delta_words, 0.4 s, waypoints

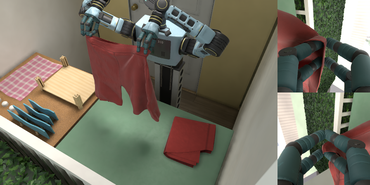R -304 636 998, -42 57 -71, 29 82 49, 0, tips 19 -3 131, 19 6 132, -19 8 130, -19 -7 129. L -19 636 829, -42 58 -70, -29 -82 -50, 0, tips 19 9 129, 19 -6 129, -19 -7 129, -19 7 129. Base. Camera 1282, -4 74 67, 100 6 0

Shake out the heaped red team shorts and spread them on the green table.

R right 1 down 3 away 1 tipaway 0t500523484i500463473m500469478r500530479 L down 3 away 2 tipaway 0t500482490i500527482m500528481r500472482 B500500500
